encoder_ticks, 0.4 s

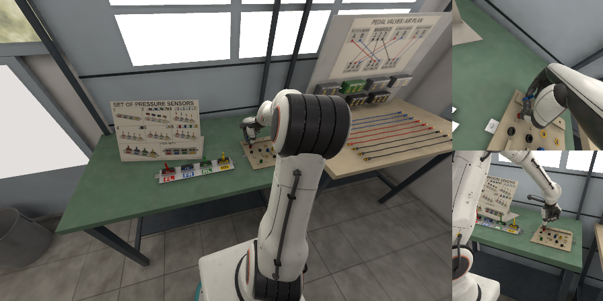R joints 25 17 106 25 29 -54, 655 -198 886, 0 0 -100, 100 -6 0, 0, tips 24 51 154, 26 78 157, 9 62 105, -14 57 94, -30 56 84. Torso joints 422. Base. Camera 20 131 1492, 68 -21 -70, -30 -95 0
2329,2241,3258,2328,2373,1432,0,24,51,154,26,78,157,9,62,105,-14,57,94,-30,56,84,422,0,0,2048

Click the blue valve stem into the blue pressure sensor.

2329,2241,3258,2328,2373,1432,0,26,60,151,27,70,152,9,61,96,-14,57,87,-29,57,79,422,0,0,2048
